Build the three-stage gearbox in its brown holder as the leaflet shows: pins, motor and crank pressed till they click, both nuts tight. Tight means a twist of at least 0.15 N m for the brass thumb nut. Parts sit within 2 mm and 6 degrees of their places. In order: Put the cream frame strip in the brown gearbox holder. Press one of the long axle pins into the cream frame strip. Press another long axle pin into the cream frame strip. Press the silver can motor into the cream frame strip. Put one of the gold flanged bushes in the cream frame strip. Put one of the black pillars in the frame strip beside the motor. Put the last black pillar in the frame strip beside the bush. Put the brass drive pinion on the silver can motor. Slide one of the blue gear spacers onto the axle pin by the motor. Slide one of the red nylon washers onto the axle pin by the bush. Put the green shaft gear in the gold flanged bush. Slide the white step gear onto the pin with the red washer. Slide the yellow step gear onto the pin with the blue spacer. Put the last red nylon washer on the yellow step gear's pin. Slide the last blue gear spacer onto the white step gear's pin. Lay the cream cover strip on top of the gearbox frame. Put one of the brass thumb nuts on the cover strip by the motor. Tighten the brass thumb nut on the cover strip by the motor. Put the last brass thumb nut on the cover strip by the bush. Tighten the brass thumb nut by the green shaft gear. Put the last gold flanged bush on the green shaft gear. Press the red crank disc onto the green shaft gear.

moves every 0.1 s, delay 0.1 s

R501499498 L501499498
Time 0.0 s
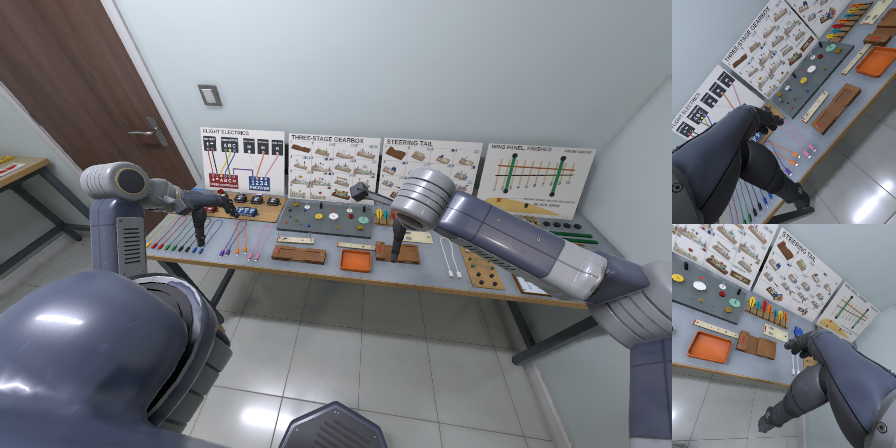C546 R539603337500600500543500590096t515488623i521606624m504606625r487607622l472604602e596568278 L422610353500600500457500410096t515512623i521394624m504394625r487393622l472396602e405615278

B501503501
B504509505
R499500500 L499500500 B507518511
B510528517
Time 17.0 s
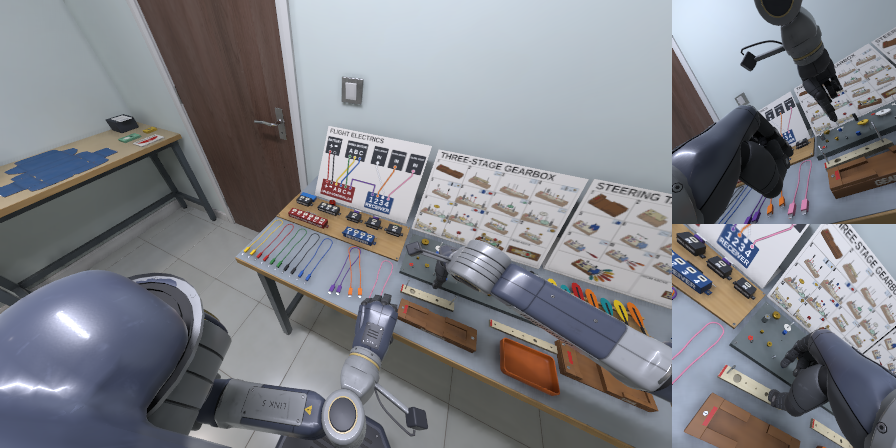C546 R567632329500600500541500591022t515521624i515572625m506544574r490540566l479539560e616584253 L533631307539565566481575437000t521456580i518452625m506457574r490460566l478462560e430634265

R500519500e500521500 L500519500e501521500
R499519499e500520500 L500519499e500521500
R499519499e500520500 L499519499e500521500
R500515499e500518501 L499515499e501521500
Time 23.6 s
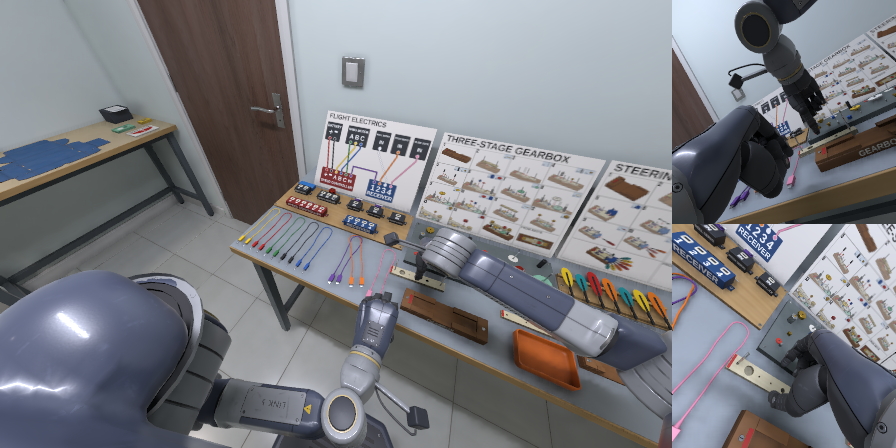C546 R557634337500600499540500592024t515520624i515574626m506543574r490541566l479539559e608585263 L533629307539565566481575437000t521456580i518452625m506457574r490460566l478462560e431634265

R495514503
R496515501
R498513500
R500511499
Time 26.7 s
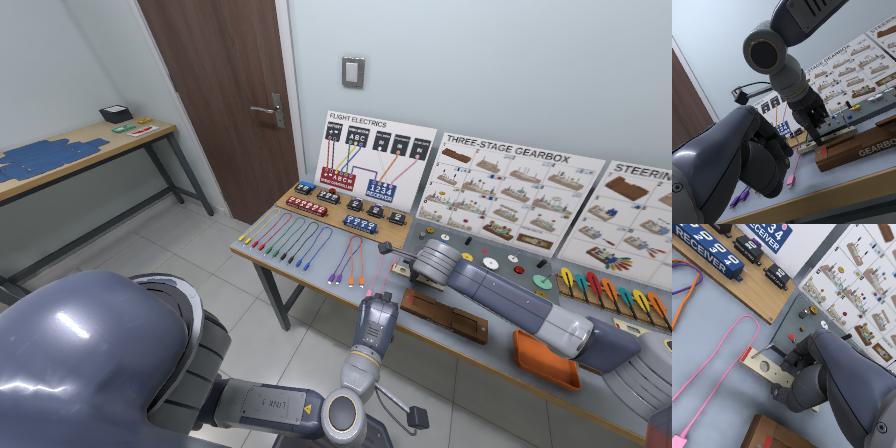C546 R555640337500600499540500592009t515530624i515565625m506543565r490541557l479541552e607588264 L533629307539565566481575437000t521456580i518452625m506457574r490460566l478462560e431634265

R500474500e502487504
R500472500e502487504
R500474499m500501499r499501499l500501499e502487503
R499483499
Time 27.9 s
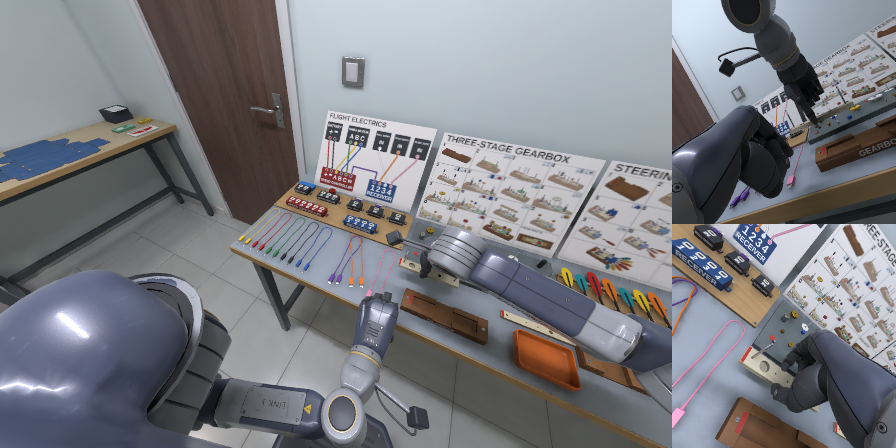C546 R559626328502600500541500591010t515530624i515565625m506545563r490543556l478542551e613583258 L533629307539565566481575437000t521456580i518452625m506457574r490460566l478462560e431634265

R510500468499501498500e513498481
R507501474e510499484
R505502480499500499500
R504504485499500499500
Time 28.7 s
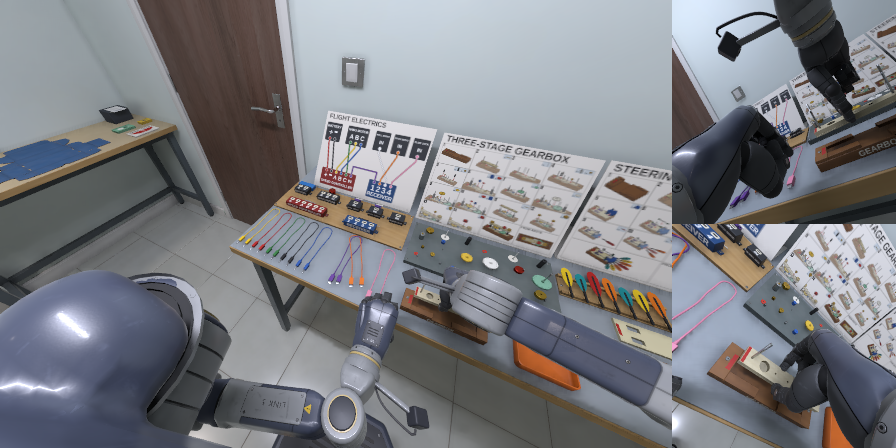C546 R564631311505600498543500590010t515530624i515565625m506545563r490543556l478542551e618585248 L533629307539565566481575437000t521456580i518452625m506457574r490460566l478462560e431634266

R499513499
R499508499
hold
hold
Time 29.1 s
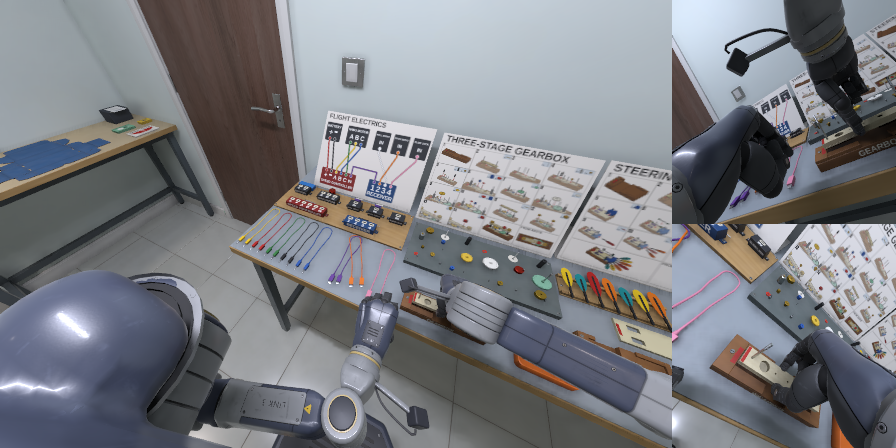C546 R564636311506600498543500590010t515530624i515565625m506545563r490543556l478542551e618587247 L533629307539565566481575437000t521456580i518452625m506457574r490460566l478462560e431634265

hold
R500502499
R500505499501500501500
R500505499
R500502499
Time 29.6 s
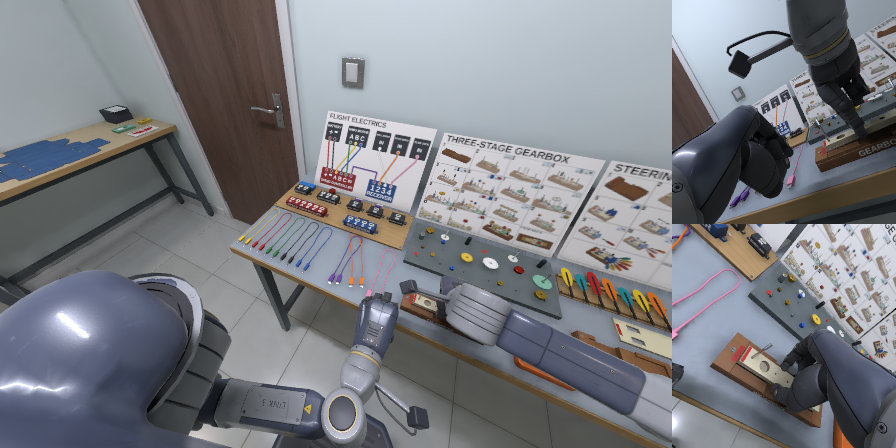C546 R564637311505600498543499590010t515530624i515565625m506545563r490543556l478542551e618588246 L533629307539565566481575437000t521456580i518452625m506457574r490460566l478462560e431634265

hold
hold
R499501500
R499502500
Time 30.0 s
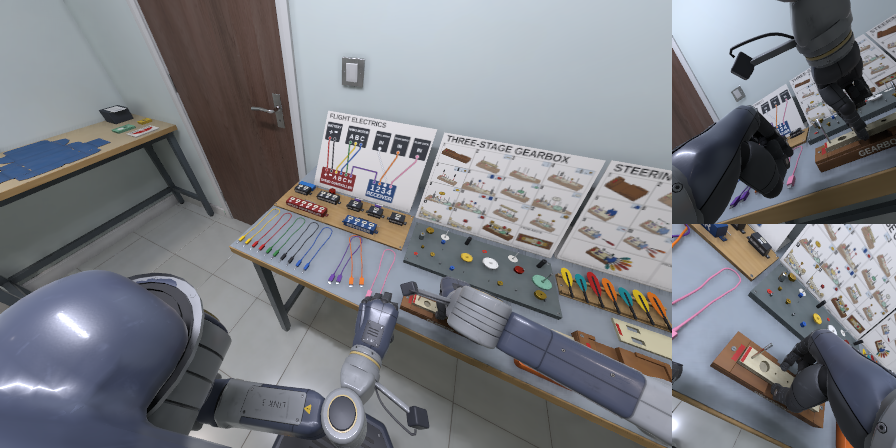C546 R564638311505600499543499590010t515530624i515565625m506545563r490543556l478542551e618588246 L533629307539565566481575437000t521456580i518452625m506457574r490460566l478462560e431634266

R500503499e500498501
R500503499
hold
hold
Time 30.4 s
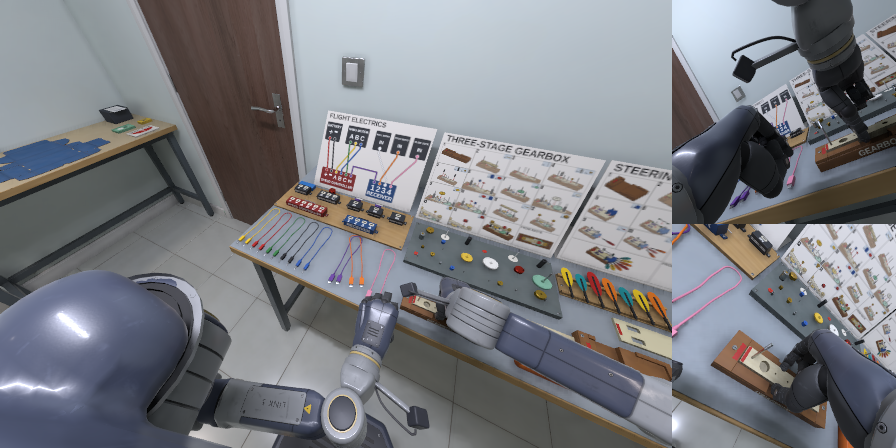C546 R565639311505600499543499590010t515530624i515565625m506545563r490543556l478542551e618588246 L533629307539565566481575437000t521456580i518452625m506457574r490460566l478462560e431634266

Rt500510497i501490497
Rt499500500i500499500
Rt500498500i500502500
Rt500497500i500503500
Rt500497500i500504500
Rt500494500i500505500m500499503r500499502l500499501
Rt500493500i500506500m500499506r501497503l501498505
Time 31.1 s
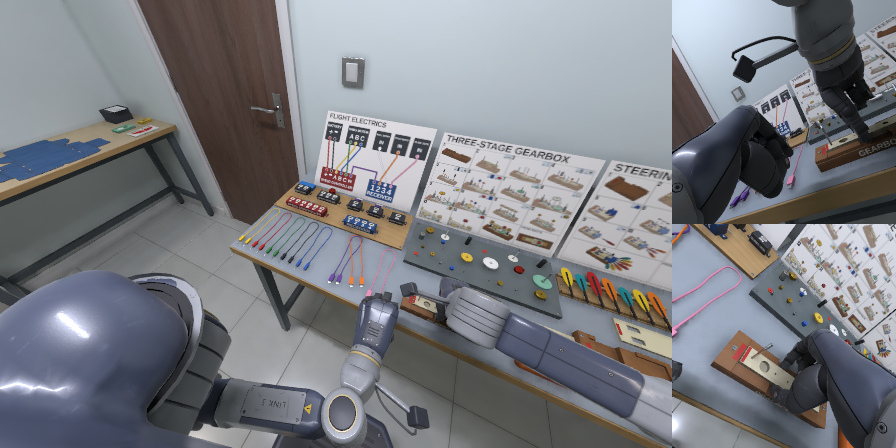C546 R565639311505600499543499590015t515526624i515568625m506545563r490543556l478542551e618588246 L533629307539565566481575437000t521456580i518452625m506457574r490460566l478462560e431634266

Rt500493501i500506501r500498506l500499503
Rt500494501m500500506r500499504l501498505
Ri500504500m500500506r500500503l500500503
Rt500498500i500503500r500501504
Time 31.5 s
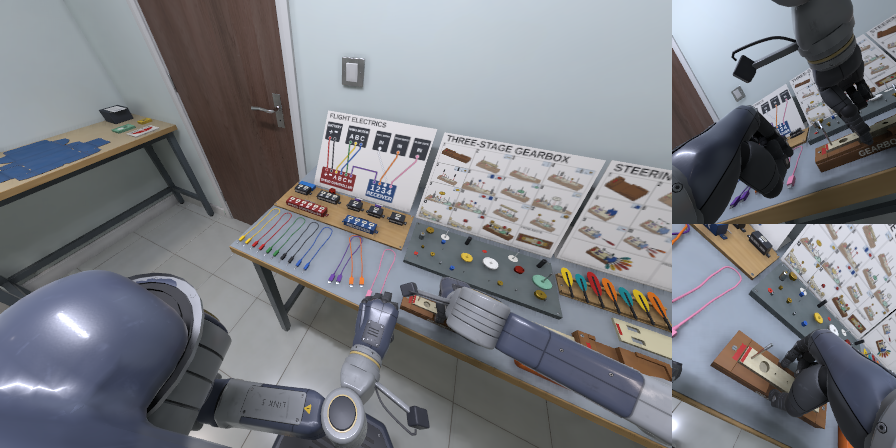C546 R565639311505600499543499590023t515520624i515573625m507544570r490540561l478540556e618588246 L533629307539565566481575437000t521456580i518452625m506457574r490460566l478462560e431634266

Rt500502500l500500502
Ri500499500m500500502r500500502
Rt500503500r500499502l501499502
Rt501511498i501490498m500500499r500499500l501499500
R499496500t502518496i502483496m500500497r500500497l501500498
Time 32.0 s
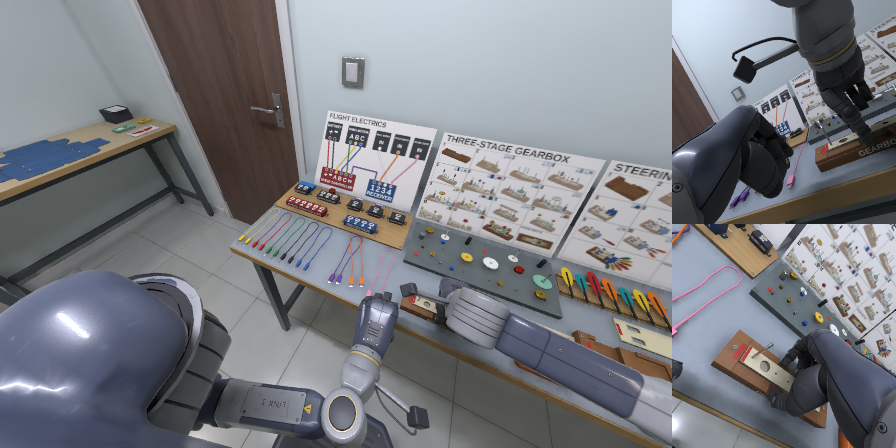C546 R565639311505600498543499590023t515521624i515574625m507544574r490540565l478539559e618588246 L533629307539565566481575437000t521456580i518452625m506457574r490460566l478462560e431634266

R499489500t502519496i502482496r500500497
R500480499t501514497m500500497r500500497l501500497
R500473499t499497501i499502502m500500497r500500497l501501498
R499470499t499484504i498514504m500500502r500501503l500500502e502484506
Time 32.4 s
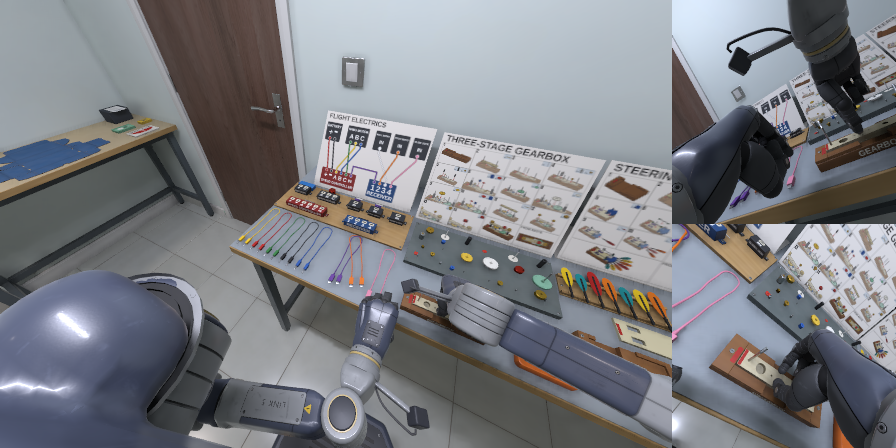C546 R565633311505600499543499590000t516538621i517557621m507544571r490540562l479539556e618585247 L533629307539565566481575437000t521456580i518452625m506457574r490460566l478462560e431634265

R499472500t499484503m500499504l500500502
R499483500
R499494499m500500502r500500502l500500502
Ri500501500
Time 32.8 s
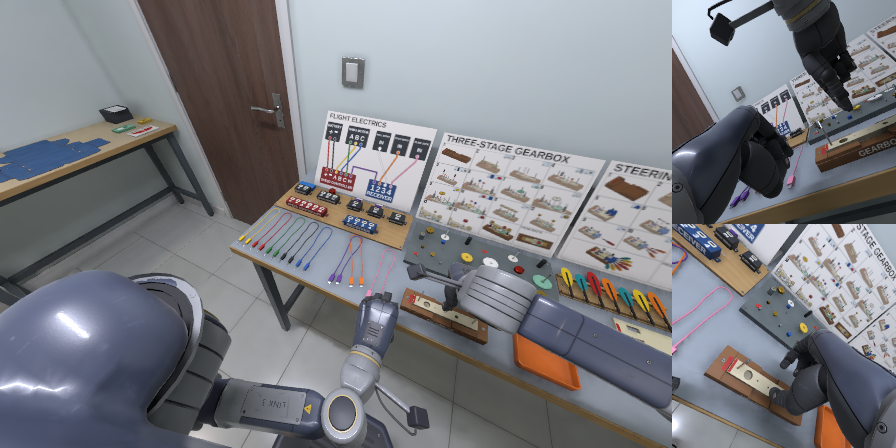C546 R564624311505600499543499590020t515522624i515571626m507543574r490541565l479540558e619581249 L533629307539565566481575437000t521456580i518452625m506457574r490460566l478462560e431634266

hold
R499498499l500499501
R499495499
R500492501
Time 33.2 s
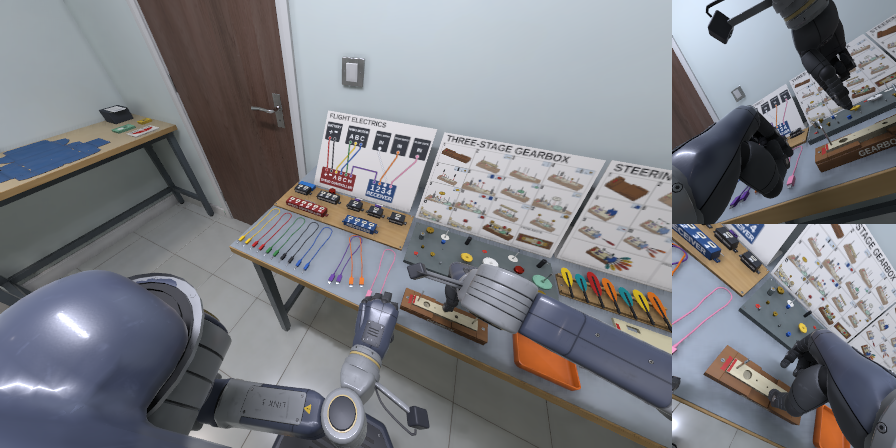C546 R564623311505600499543499590021t515521624i515572626m507543574r490541566l479539560e619581249 L533629307539565566481575437000t521456580i518452625m506457574r490460566l478462560e431634266

R501489504
R504490509
R506494514501501501500
R508498520
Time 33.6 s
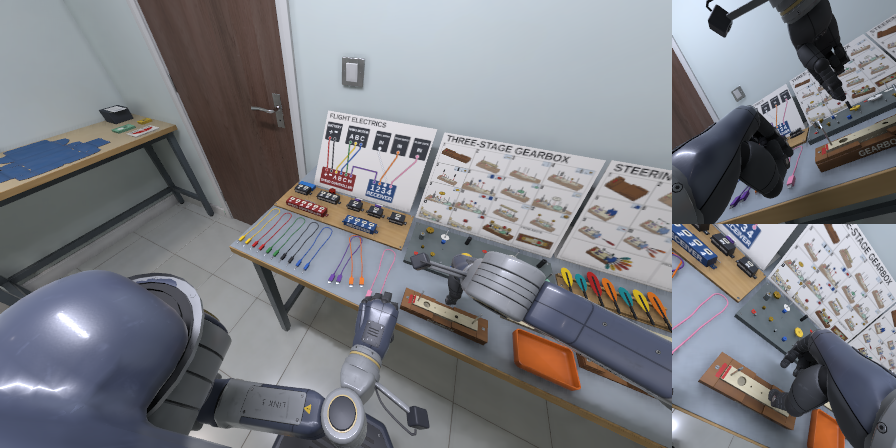C546 R566619315504600499543499590021t515521624i515572626m507543574r490541566l478539560e619579250 L533629307539565566481575437000t521456580i518452625m506457574r490460566l478462560e431634266

R511500526e498496505
R511500526
R509499521
R505499513
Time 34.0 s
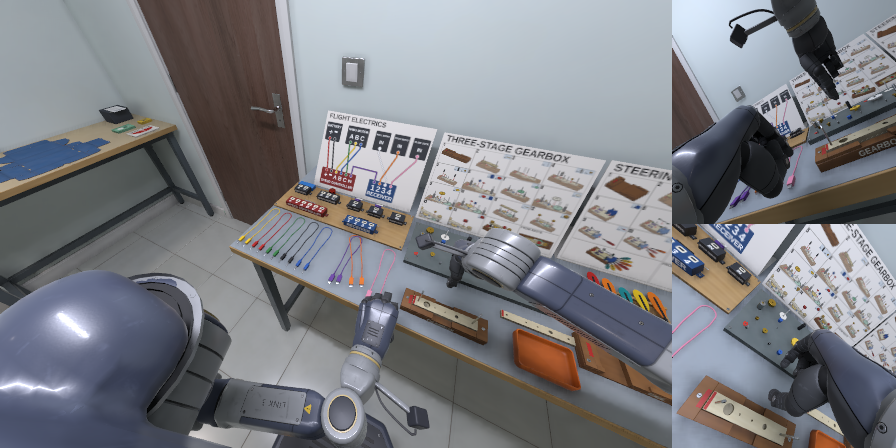C546 R571619325504600499544499590021t515521624i515572626m507543574r490541566l478539560e618578252 L533629307539565566481575437000t521456580i518452625m506457574r490460566l478462560e431634265

R502499504
hold
hold
hold
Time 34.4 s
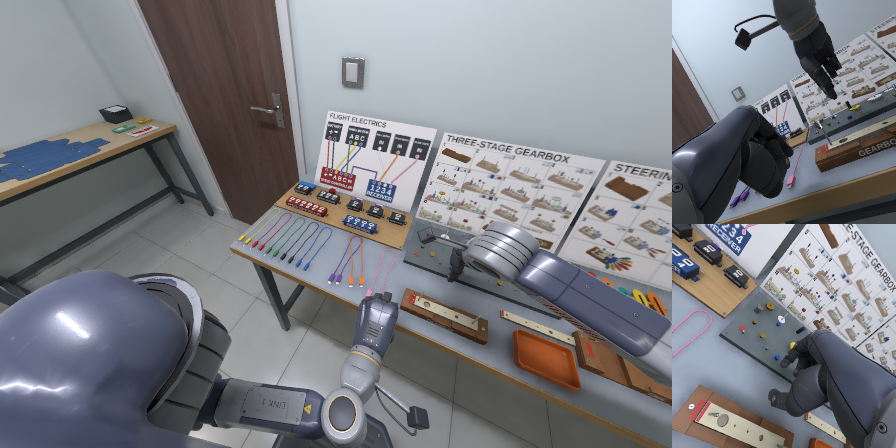C546 R571619327504600499543499590021t515521624i515572626m507543574r490541566l478539560e618578252 L533629307539565566481575437000t521456580i518452625m506457574r490460566l478462560e431634265

Rt500498501i500503501
Rt500490502i499513502
Rt500481502i499523501
Rt500473499i500525499
Rt501478498i501521496
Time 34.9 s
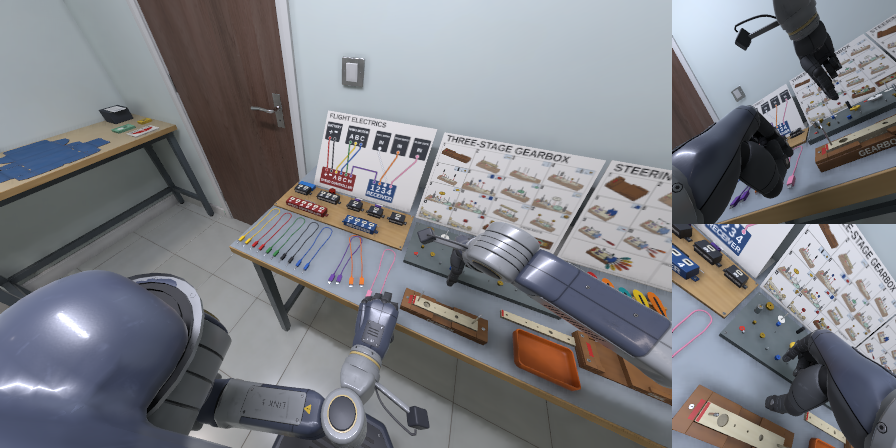C546 R571619326504600499544499590050t515504626i514594627m507543574r490541566l478539560e618578252 L533629307539565566481575437000t521456580i518452625m506457574r490460566l478462560e431634265

Rt500484497
hold
hold
hold
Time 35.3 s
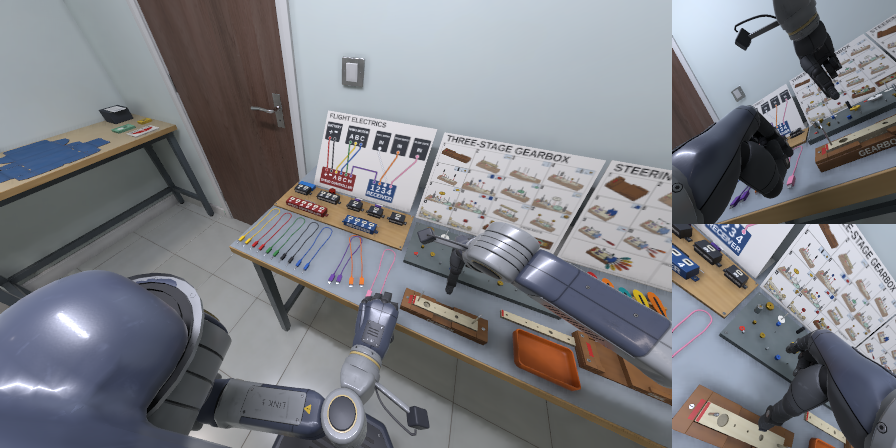C546 R571619326504600499544499590069t515488623i515602625m507543574r490541566l478539560e618578252 L533629307539565566481575437000t521456580i518452625m506457574r490460566l478462560e431634265

R503501508t500509501i500492500
R507503517t500516501i500488501
R511504526501500500500t500515499i500489500e496500507
R513505532t500511494i500490490e495499509
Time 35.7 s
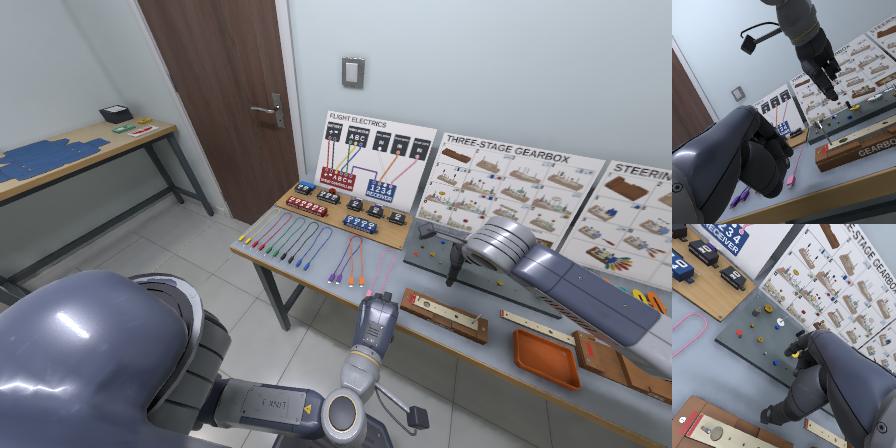C546 R574621333504600499544499590050t515502624i515591626m507543574r490541566l478539560e616579254 L533629307539565566481575437000t521456580i518452625m506457574r490460566l478462560e431634266

R515506536501500501500t500511487i500490485e493501511
R517506540502500501500t501511484i501489483e491500514
R518507542t501510488i501490490e489500516
R518506542502501500500t501512493i501489496e486501518
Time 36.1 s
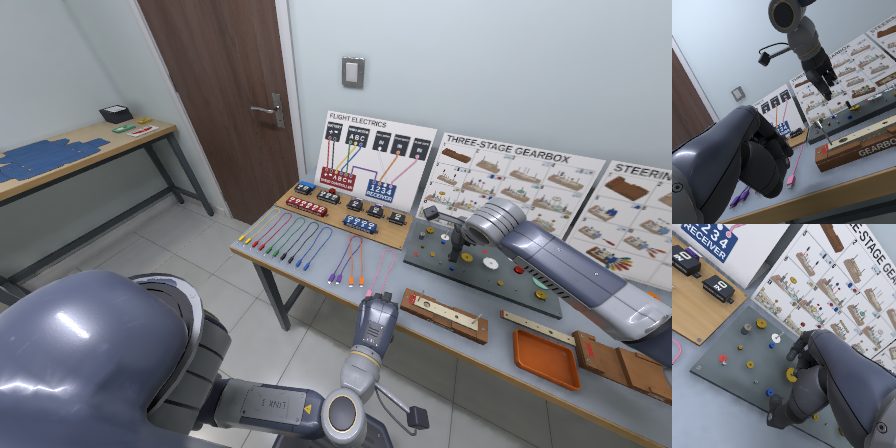C546 R582624351503600500544498590030t516515609i516577608m507543574r490541566l478539560e612578260 L533629307539565566481575437000t521456580i518452625m506457574r490460566l478462560e431634265

R518506541502501501500t501510497i501490499e485501518
R517506539t501511499i501488500e483499520
R515506534502500500500i501495500
R512505529i501495500
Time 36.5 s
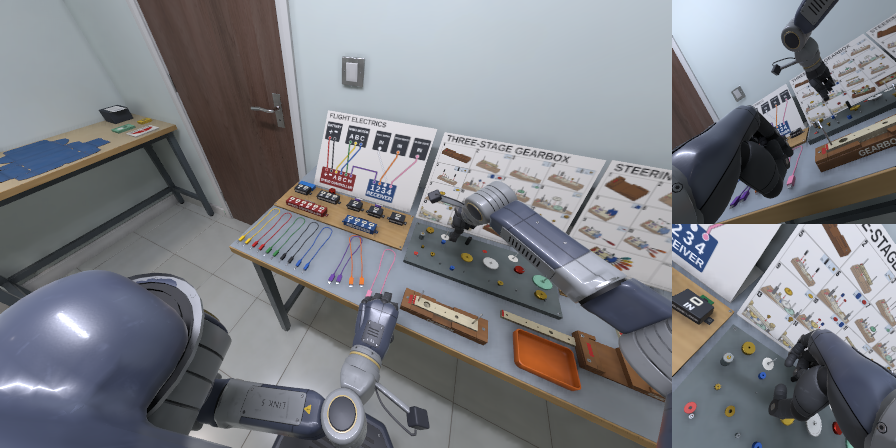C546 R589627368502600502544498590011t517528606i518564608m507543574r490541566l478539560e605578269 L533629307539565566481575437000t521456580i518452625m506457574r490460566l478462560e431634265

R508506521t500505500i500497500
R505507513t499496500i500496499
R502505506t500498500i500499500
R501501501t500499500i500499500
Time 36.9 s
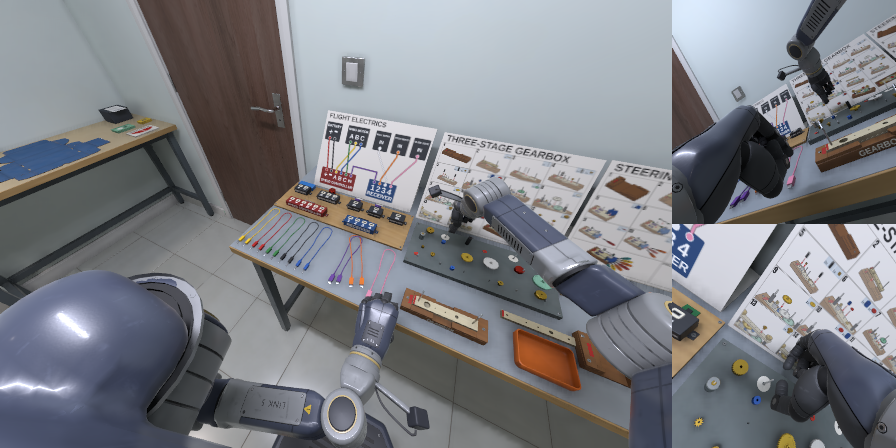C546 R592630374502600502544497590010t517528606i518561607m507543574r490541566l478539560e600579273 L533629307539565566481575437000t521456580i518452625m506457574r490460566l478462560e431634265

Rt501505498i501495498m500500498r500500498l500501498
Rt500502500i500501500m499500500r500499500l501500500
R499500499t500502499i500498499
R499506498t500501501i499503501m500500501r500500501l500500501
